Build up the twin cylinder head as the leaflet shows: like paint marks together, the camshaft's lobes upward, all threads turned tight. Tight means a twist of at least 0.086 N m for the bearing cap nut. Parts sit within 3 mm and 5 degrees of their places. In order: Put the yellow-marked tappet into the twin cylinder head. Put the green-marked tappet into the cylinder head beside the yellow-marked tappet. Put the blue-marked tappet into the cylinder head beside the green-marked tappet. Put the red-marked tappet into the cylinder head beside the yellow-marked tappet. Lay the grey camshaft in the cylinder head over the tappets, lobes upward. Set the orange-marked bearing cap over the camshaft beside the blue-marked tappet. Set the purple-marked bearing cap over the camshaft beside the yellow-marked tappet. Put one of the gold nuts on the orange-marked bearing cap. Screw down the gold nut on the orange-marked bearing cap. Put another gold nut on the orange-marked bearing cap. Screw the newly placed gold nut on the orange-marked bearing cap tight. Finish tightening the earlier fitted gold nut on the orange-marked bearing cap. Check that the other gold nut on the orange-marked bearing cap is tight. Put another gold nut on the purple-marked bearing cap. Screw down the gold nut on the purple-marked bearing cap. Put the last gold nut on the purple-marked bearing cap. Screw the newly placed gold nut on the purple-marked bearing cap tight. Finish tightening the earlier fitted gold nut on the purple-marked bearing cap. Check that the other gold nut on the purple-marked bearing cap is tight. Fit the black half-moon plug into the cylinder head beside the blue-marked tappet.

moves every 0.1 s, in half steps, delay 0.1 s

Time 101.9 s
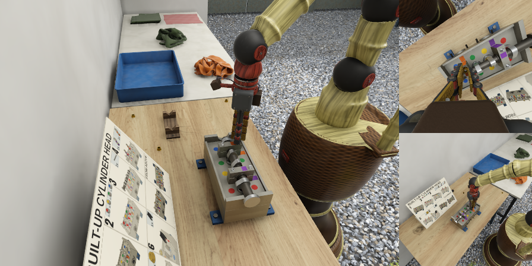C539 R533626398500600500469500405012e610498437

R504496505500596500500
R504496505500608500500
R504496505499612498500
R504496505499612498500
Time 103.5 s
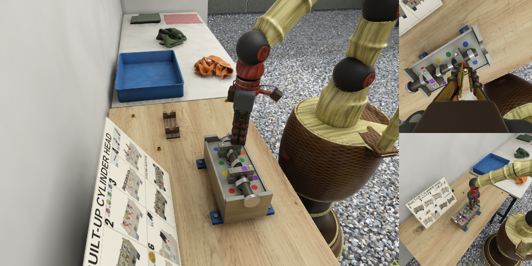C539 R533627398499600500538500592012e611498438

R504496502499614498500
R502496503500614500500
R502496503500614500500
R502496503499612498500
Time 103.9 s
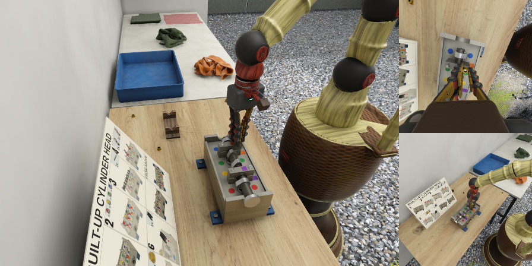C539 R533627398500600500594500534012e611498437

R502496503499612498500
R502496503500612500500
R502496503502604499500
R502496503502588499510
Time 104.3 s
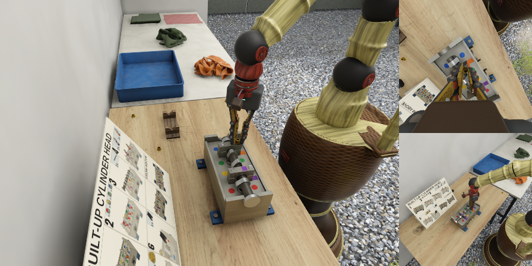C539 R533627398500600500589500455012e610498437

R502496503500556500508
R502496503500518500500
R502496503500470500500
R501496502500430500500
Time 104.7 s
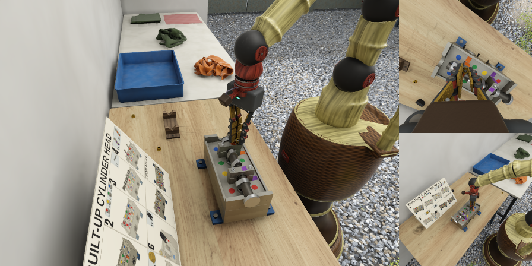C539 R533627398500600500570500428015e610498437

R501498502500406500500
R501498502500394500500
R501496502500388500500
R501496502500386500500
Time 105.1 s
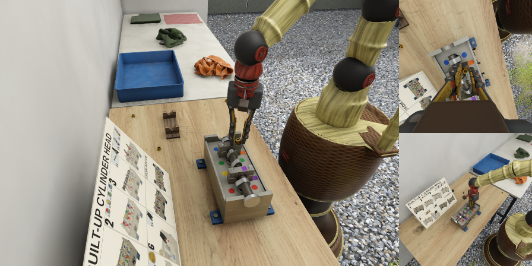C539 R533627398500600500598500483020e610498437

R502496503500386500500
R502496503500388500500
R501496504500388500500
R500498503500386500500
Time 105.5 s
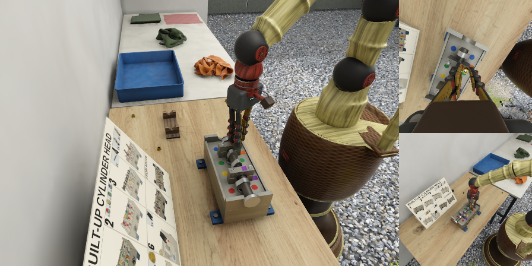C539 R533626398500600500572500569020e610498437

R501498502500386500500
R502496503500386500500
R502496503501388502500
R502496503500388500500
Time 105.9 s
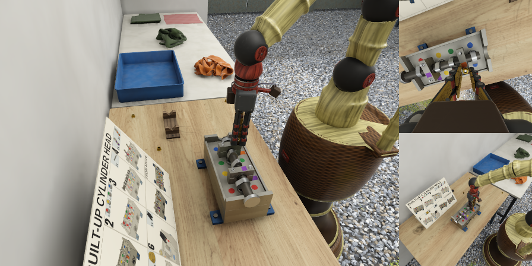C539 R533627398500600500507500600020e610498437

R501496502500386500500
R500496503498386501500
R501498502500388500500
R502498503500388500500
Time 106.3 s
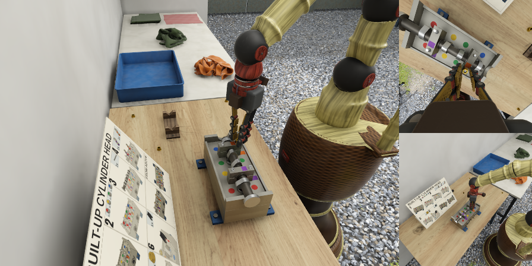C539 R533626398500600500424500565020e610498437

R501496502500386500500e491496494
R502496503500386500500
R501496502500388503500
R502500503498388501500
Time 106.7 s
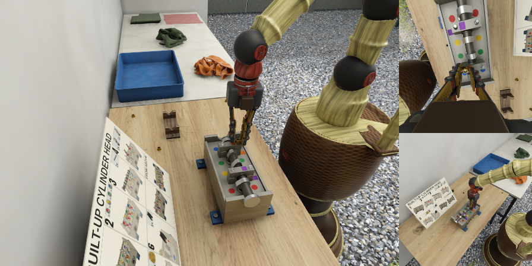C539 R533626398500600500401500488020e610498437

R502496503500386500500
R501496504501388502500
R500496503501398502500
R501496502500412500480
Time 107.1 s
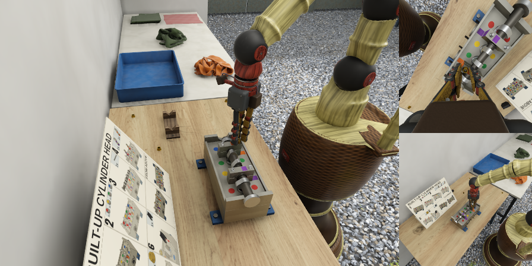C539 R533627398500600500441500419020e610498437

R501496502500446500500
R502498503500478500500
R502498503500494500500
hold
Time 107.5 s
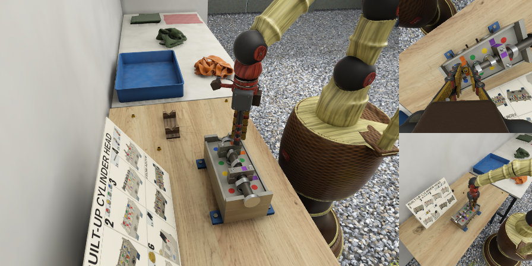C539 R533627398500600500471500404020e609498437

hold
hold
hold
hold
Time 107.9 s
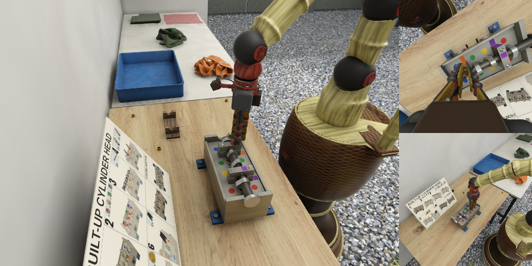C539 R533627398500600500471500404012e609498437

R502496503500536500500
R504496505500572500500
R504496505500596500500
R504496505500608500500
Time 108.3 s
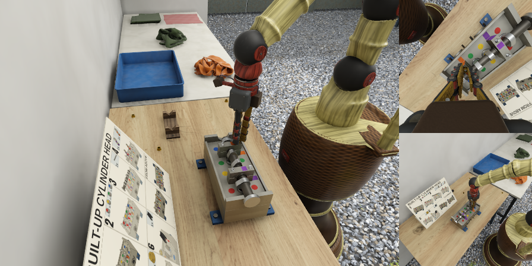C539 R533627398500600500441500419012e610498437

R504496505500612500500
R504496505500614500500
R505496504499614498500
R505496504499614498500
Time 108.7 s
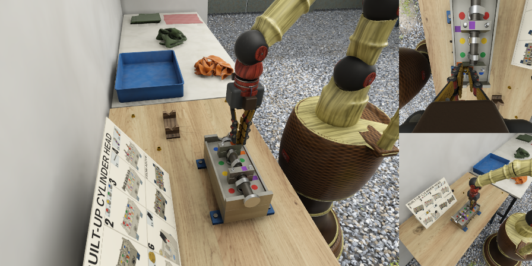C539 R533627398500600500401500489012e610498437

R505496504500614500500
R505496504500612500500
R505496504500612500500
R504496502499614498500
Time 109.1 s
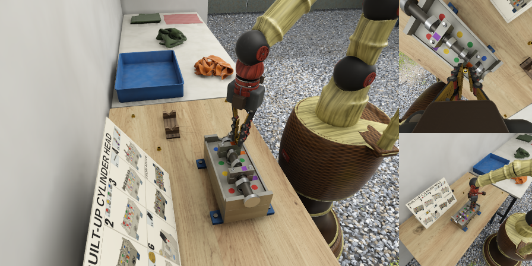C539 R533627398499600500424499565012e610497438

R504496502499614498500
R504496502499614498500
R504496502500614500500
R504496502500614500500
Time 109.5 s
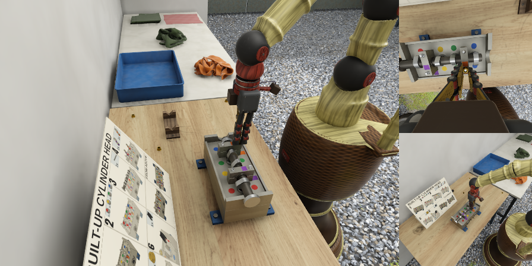C539 R533627398499600500498500600012e610498437

R504496502500614500500
R504496502499614498500
R502496503499612498500
R502496503500612500500
